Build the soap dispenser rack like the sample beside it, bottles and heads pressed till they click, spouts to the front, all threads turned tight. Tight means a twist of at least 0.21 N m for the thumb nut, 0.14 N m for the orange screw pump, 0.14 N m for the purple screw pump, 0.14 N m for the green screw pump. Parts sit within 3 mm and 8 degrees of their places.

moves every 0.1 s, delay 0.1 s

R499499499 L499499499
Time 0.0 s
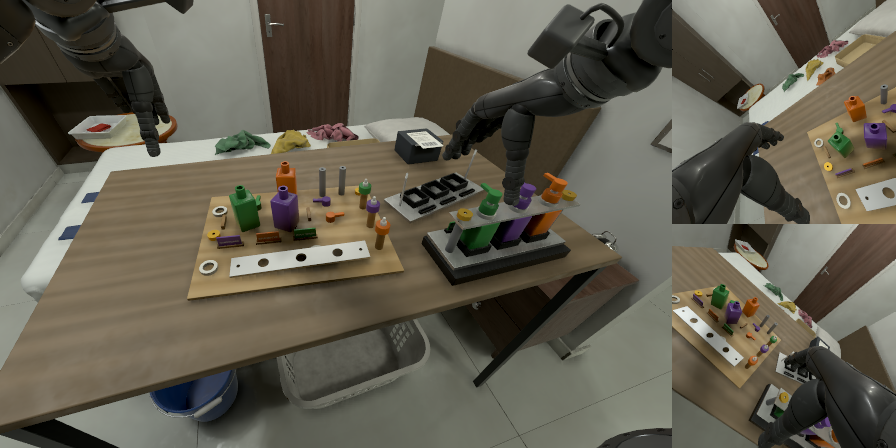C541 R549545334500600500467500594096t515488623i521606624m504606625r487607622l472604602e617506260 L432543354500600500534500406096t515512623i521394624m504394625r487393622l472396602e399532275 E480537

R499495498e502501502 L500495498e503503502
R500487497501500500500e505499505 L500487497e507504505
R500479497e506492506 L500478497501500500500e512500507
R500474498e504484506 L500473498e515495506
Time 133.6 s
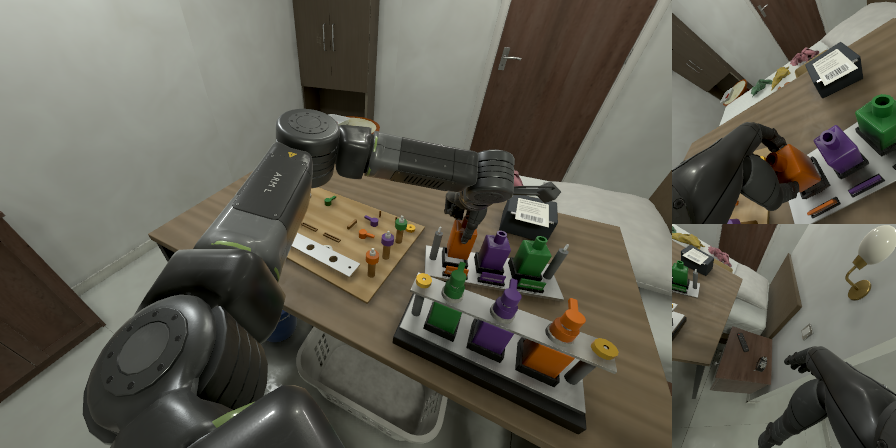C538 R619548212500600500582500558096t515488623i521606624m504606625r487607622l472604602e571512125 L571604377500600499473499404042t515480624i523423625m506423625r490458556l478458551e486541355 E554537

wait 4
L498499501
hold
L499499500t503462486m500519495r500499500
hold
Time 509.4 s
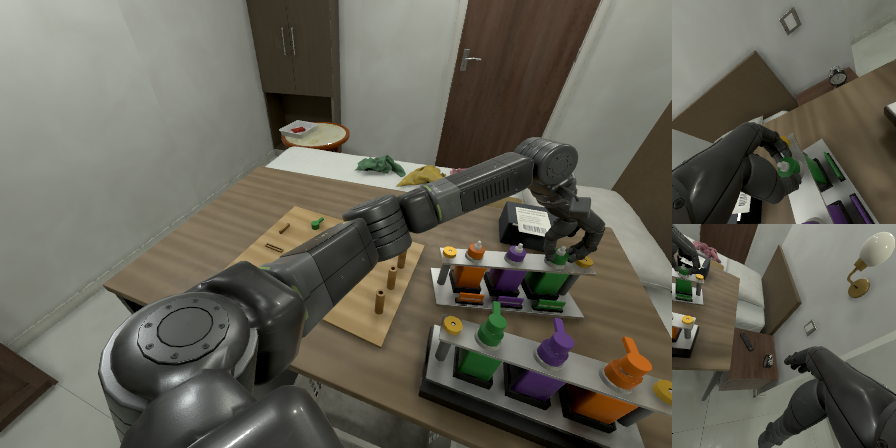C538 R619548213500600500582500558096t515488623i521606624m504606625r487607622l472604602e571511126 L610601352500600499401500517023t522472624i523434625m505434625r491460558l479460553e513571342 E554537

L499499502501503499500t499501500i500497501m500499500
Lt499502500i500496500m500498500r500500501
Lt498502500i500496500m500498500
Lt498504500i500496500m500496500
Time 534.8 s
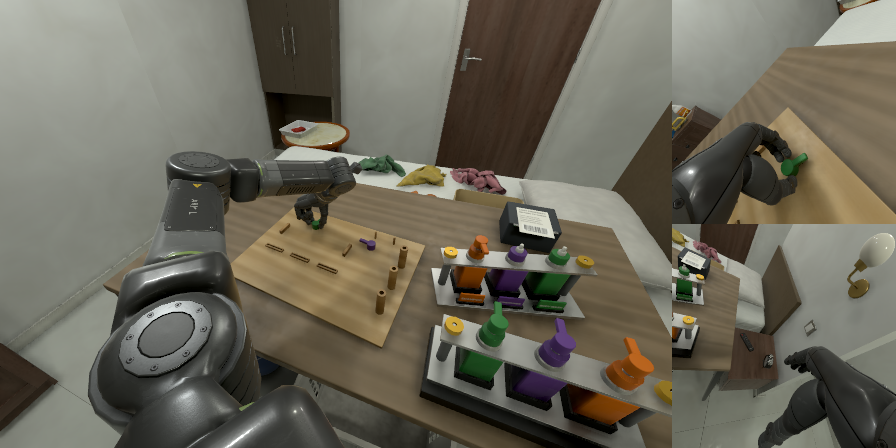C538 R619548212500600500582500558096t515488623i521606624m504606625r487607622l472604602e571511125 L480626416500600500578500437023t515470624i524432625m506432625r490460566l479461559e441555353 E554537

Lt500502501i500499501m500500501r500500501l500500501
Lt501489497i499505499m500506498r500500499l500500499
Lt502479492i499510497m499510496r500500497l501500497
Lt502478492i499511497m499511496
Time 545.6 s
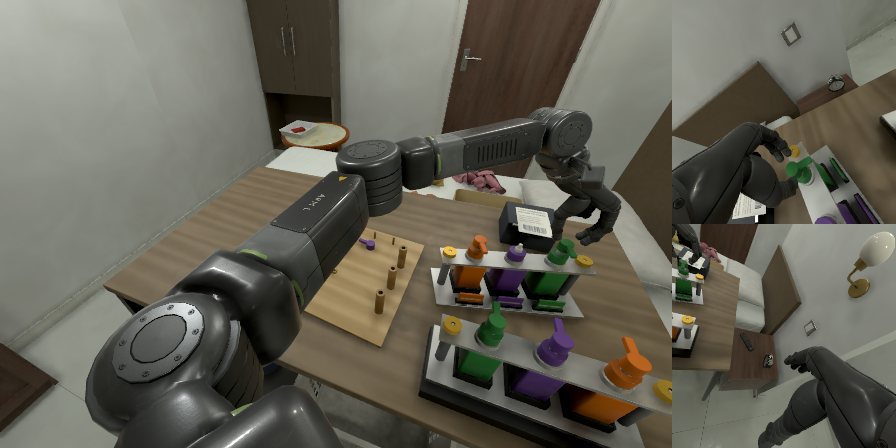C538 R619548212499600500582500558096t515488623i521606624m504606625r487607622l472604602e571511126 L610588352500600500401500516030t515475624i524430626m507431625r490460564l478460558e510550346 E554537

Lt500498501i500504500m500503500l501501502
Lt500496501i500507500m500506500r500500501
Lt500496500i500507499
Lt500494500i500507500m500506500
Lt500495500i500506500m500506500
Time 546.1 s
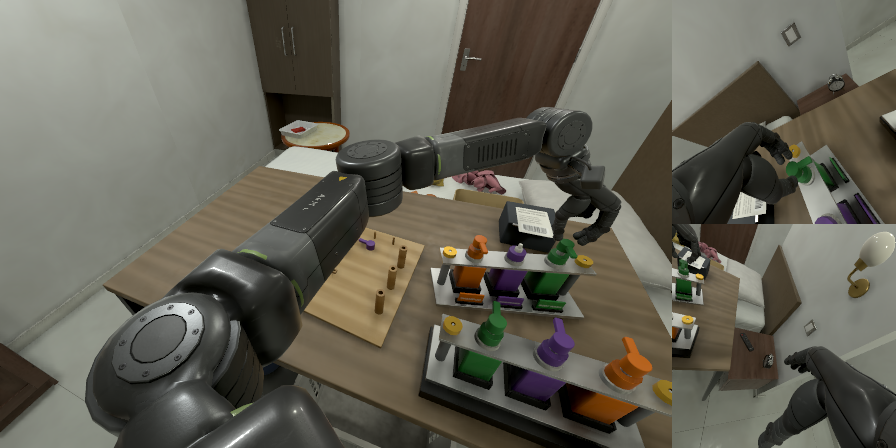C538 R619548212499600500582500558096t515488623i521606624m504606625r487607622l472604602e571511125 L610588352500600500401500516022t515472625i524436626m507436626r490460566l479461560e510550346 E554537

Lt500495500i500505500m500506500
Lt500495500i500504500m500505500
Lt500498499i500502499m500501499
Lt500494498i499504498m500503498r500500499l500499499
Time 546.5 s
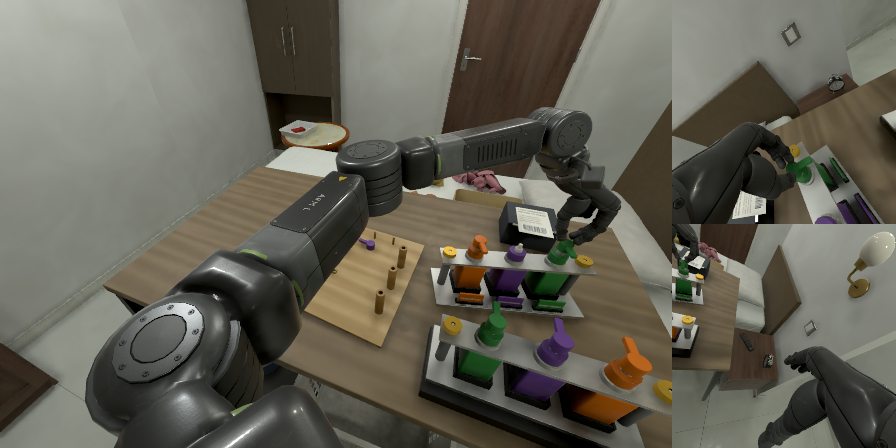C538 R619548212499600500582500558096t515488623i521606624m504606625r487607622l472604602e571511125 L610588352500600500401500516009t515466625i524443626m507443626r490460566l479461560e510550346 E554537

L499498500t500498500i500501500m500501500r499500500
Lt500497500i500501500m500502500r500500499
Lt500495498i500502499m500503499r500500498l500500498
Lt499500500i500499500m500499500r500500501l500501501
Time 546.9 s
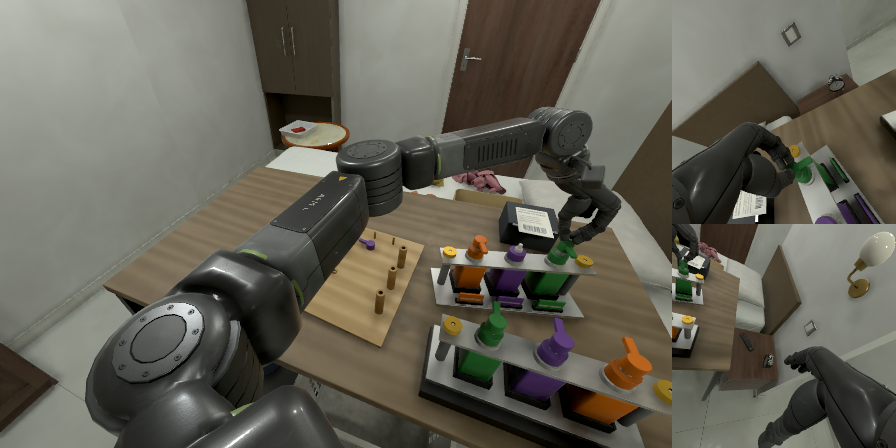C538 R619548212499600500582500558096t515488623i521606624m504606625r487607622l472604602e571511125 L610588352500600500401500516003t515463624i524445625m507444625r490460566l479460559e510550346 E554537

L499501500r500500501
L499503500
L499509500t500501501
L499514501e499504501
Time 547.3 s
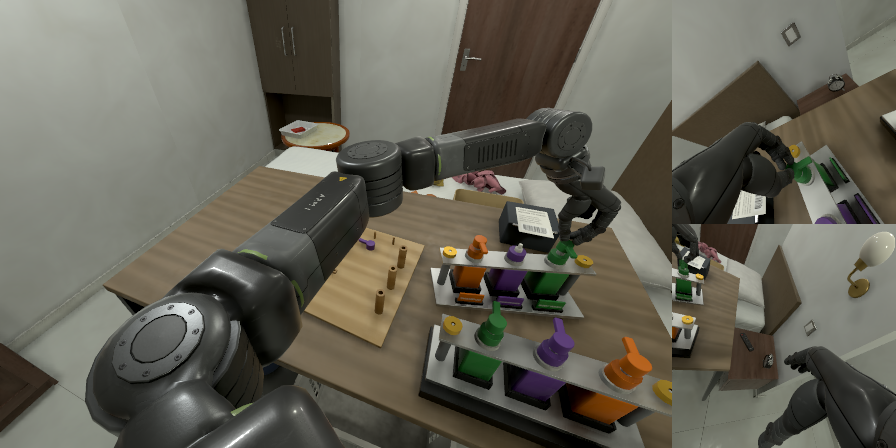C538 R619548212499600500582500558096t515488623i521606624m504606625r487607622l472604602e571511126 L610589352500600500401500516003t515462624i524444625m507444625r490460566l478461560e510550346 E554537

L498518501m500500501
L497521501
L498513502
L498502502t501500500i501498501
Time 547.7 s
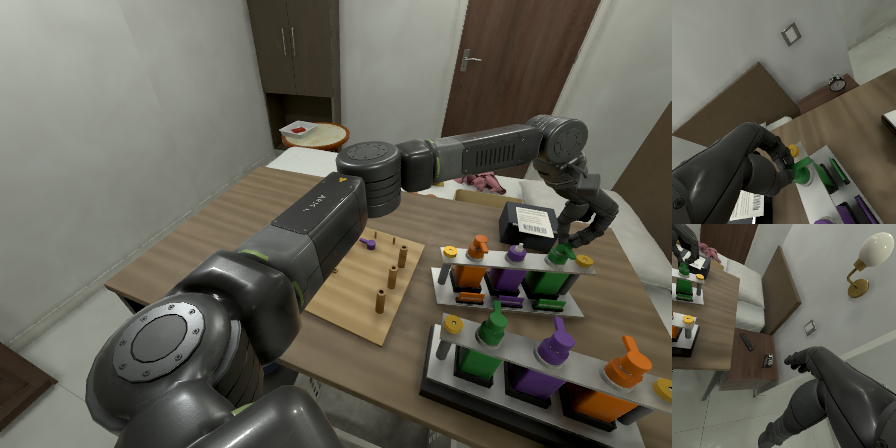C538 R619548213500600500582500558096t515488623i521606624m504606625r487607622l472604602e571511126 L611590353502600500401502516003t514463625i523445625m506445624r490460566l478461560e511551347 E554537

L498493501m500498502
L498486501
L499485500
Li500501500m500501499
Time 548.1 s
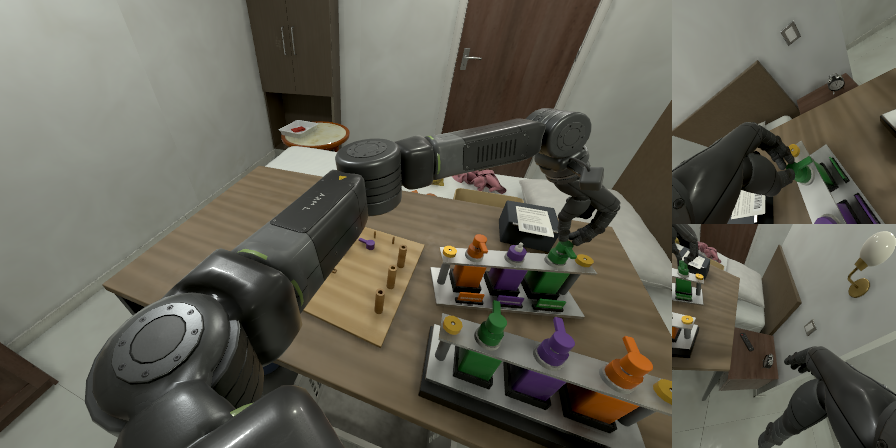C538 R619548212499600500582501558096t515488623i521606624m504606625r487607622l472604602e570511125 L609588352500600500401500516005t515463625i524443625m506443626r490460566l478461560e510549346 E554537

hold
hold
hold
L492495503500499500500t500505500i500495500m500495500
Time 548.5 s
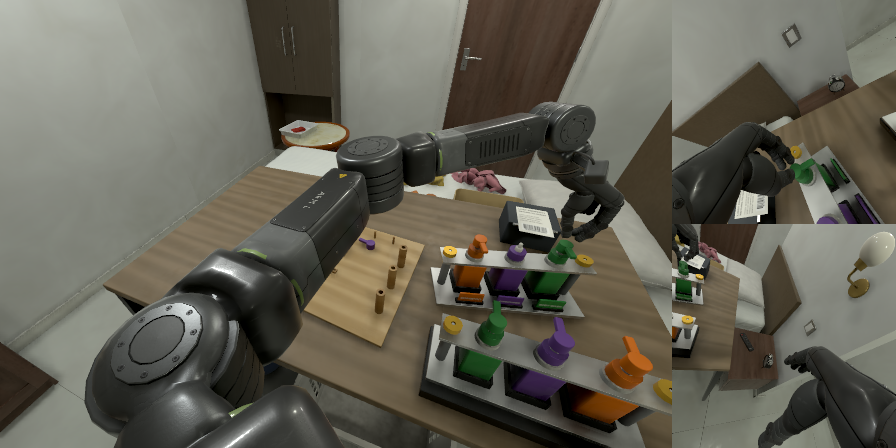C538 R619548212500600500582500558096t515488623i521606624m504606625r487607622l472604602e571511126 L610586352500600500401500516004t515462624i524444625m506444625r490460566l478461560e510548346 E554537

L484490506500498500500t500511500i500489500m500489500
L471490513500496500500t500514500i500486500m500486500
L460495517500495500500e460497518
L451500521500495500500e449499519
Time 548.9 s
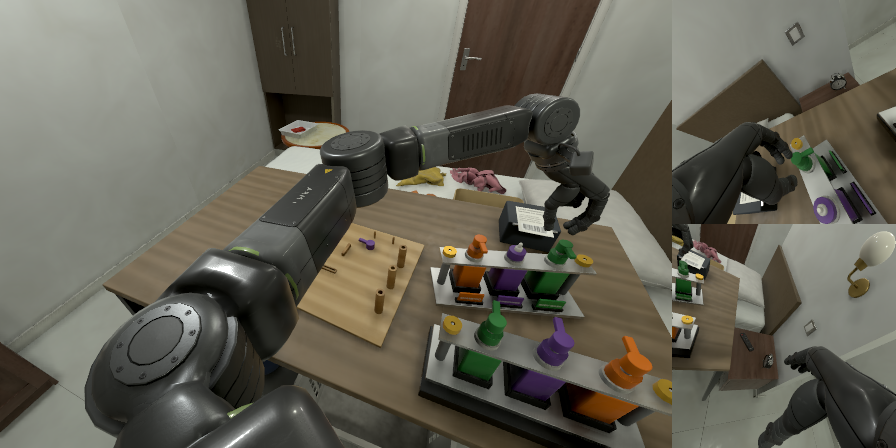C538 R619548212499600500582500558096t515488623i521606624m504606625r487607622l472604602e570511126 L602584356500600500401500512027t515474625i524432625m506432625r490460566l478461560e504547349 E554537

L448504522499495500500m500498500
L446508523499494500500
L447510523500494500500
L449511522500494500500
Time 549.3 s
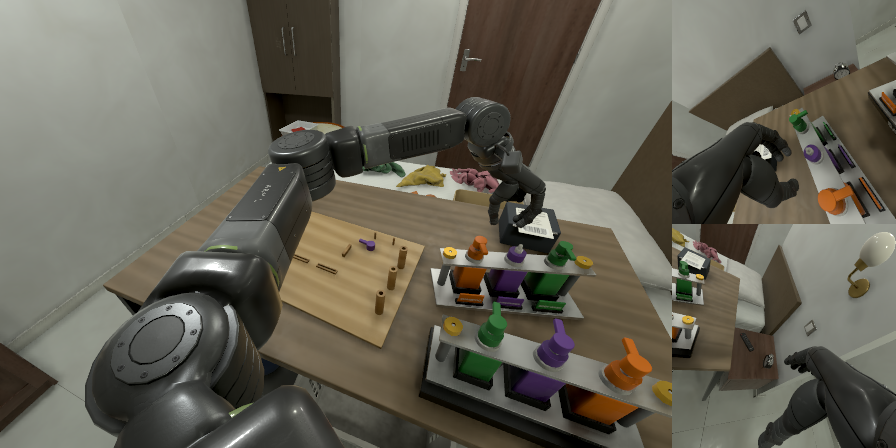C538 R619548213499600500582500558096t515488623i521606624m504606625r487607622l472604602e571511125 L581586365501600500400501504034t515477624i524429625m506429625r490460566l478461560e484549356 E554537

L450512521499494501500
L450513521499494501500e455503500
L450514522500494500500e454502497
L451516521500494500500
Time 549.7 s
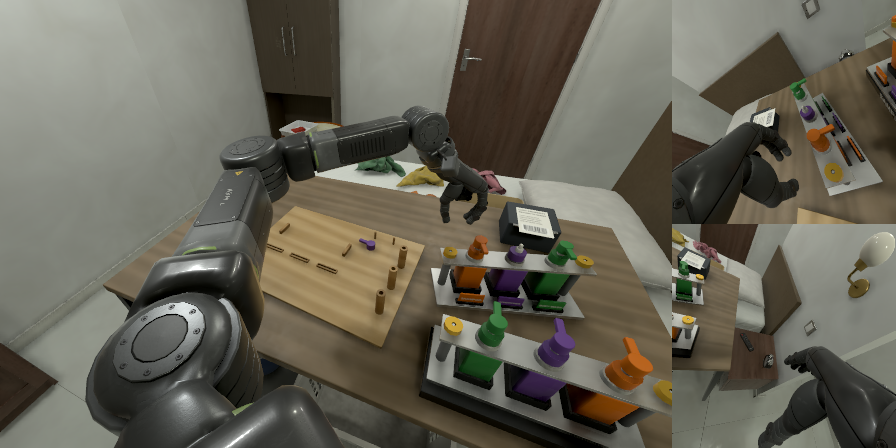C538 R619548212499600500582500558096t515488623i521606624m504606625r487607622l472604602e571511125 L561591374500600500400500495034t515477624i524429625m506429625r490460566l478461560e464551358 E554537

L451517521500494500500
L452521520500494501500
L453522520500494501500
L454525520500494500500
